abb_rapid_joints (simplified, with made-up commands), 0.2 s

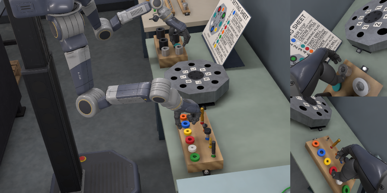R joints 61 24 -31 86 42 -84 -51, 470 -371 899, -1 0 -100, 90 45 -1, 41, tips 15 18 125, 24 73 126, 6 75 125, -10 40 66, -22 39 59. L joints 44 28 -35 83 36 -74 -32, 543 276 899, 0 0 -100, -91 42 0, 41, tips 16 -20 124, 24 -76 125, 6 -77 125, -10 -40 65, -21 -39 59. Torso joints 662. Base. Camera 302 -1462 1820, 2 81 -58, 99 -8 -9
T_ROB_R: MoveAbsJ [60.5,24.0,-31.2,86.5,42.0,-84.3,-51.2], v10, fine, tool0;
T_ROB_R: g_MoveTo 40.5;
T_ROB_R: Set_thumb [15.2,18.5,124.7];
T_ROB_R: Set_index [24.0,73.4,125.8];
T_ROB_R: Set_middle [6.0,74.6,125.4];
T_ROB_R: Set_ring [-9.8,39.7,66.2];
T_ROB_R: Set_little [-21.7,39.1,59.2];
T_ROB_L: MoveAbsJ [44.0,27.7,-35.3,82.7,35.7,-73.8,-32.5], v10, fine, tool0;
T_ROB_L: g_MoveTo 41.3;
T_ROB_L: Set_thumb [15.6,-20.3,124.1];
T_ROB_L: Set_index [23.6,-76.4,125.4];
T_ROB_L: Set_middle [5.8,-76.8,124.7];
T_ROB_L: Set_ring [-9.8,-39.9,65.3];
T_ROB_L: Set_little [-21.1,-38.9,59.0];
Set_torso [662.2];
Set_base [0.0,0.0,0.0];

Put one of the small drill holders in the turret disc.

T_ROB_R: MoveAbsJ [58.9,21.6,-32.3,84.0,41.9,-80.6,-55.0], v200, fine, tool0;
T_ROB_R: g_MoveTo 32.3;
T_ROB_R: Set_thumb [15.2,25.3,123.1];
T_ROB_R: Set_index [23.5,68.5,124.8];
T_ROB_R: Set_middle [6.0,70.9,124.9];
T_ROB_R: Set_ring [-9.8,40.3,65.2];
T_ROB_R: Set_little [-21.1,39.1,58.2];
T_ROB_L: MoveAbsJ [44.0,27.6,-35.2,82.7,35.6,-73.6,-32.5], v10, fine, tool0;
T_ROB_L: g_MoveTo 45.2;
T_ROB_L: Set_thumb [14.7,-16.3,124.9];
T_ROB_L: Set_index [23.4,-77.2,125.3];
T_ROB_L: Set_middle [5.8,-77.8,125.4];
T_ROB_L: Set_ring [-9.8,-40.2,65.9];
T_ROB_L: Set_little [-21.1,-39.0,59.7];
Set_base [0.1,0.0,0.0];
